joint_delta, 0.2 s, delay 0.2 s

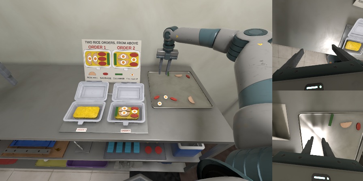R joints 104 49 -109 76 -78 84 53, 690 -426 900, -1 1 -100, -46 -89 0, 37. L joints 112 52 -97 81 102 -102 29, 645 427 1053, 0 0 -100, 0 -100 0, 128. Torso joints 618. Base. Head -19 44. Camera 134 -27 1347, 68 -23 -69, -32 -95 0

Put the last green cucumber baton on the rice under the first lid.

R438441498221526493302500 L500500500500500499500500 B500500500
